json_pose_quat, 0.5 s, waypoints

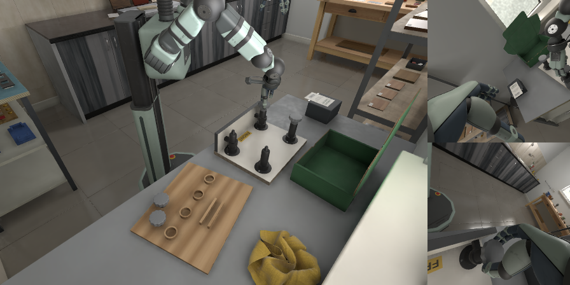R 478 -211 133, -2 -12 -99, 9 99 -12, 42, tips 11 11 104, 21 65 105, 6 66 105, -8 34 51. L 490 43 423, 0 1 -100, -91 42 1, 81, tips 13 10 103, 18 -89 104, 3 -89 105, -11 -90 102. Base. Camera 357 -1107 669, -7 76 -65, 100 9 0
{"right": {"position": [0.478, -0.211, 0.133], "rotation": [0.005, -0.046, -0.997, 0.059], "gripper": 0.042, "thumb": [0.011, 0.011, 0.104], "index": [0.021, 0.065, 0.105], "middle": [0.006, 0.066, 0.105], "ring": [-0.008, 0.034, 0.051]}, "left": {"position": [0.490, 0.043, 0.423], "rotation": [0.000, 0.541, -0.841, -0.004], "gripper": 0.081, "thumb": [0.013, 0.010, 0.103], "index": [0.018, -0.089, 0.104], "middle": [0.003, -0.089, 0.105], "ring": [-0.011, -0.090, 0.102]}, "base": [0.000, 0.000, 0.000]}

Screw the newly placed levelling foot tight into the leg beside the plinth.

{"right": {"position": [0.480, -0.212, 0.133], "rotation": [0.038, -0.572, -0.818, 0.048], "gripper": 0.026, "thumb": [0.016, 0.040, 0.097], "index": [0.019, 0.048, 0.102], "middle": [0.005, 0.049, 0.100], "ring": [-0.008, 0.035, 0.048]}, "left": {"position": [0.491, 0.043, 0.423]}, "base": [0.000, 0.000, -0.001]}
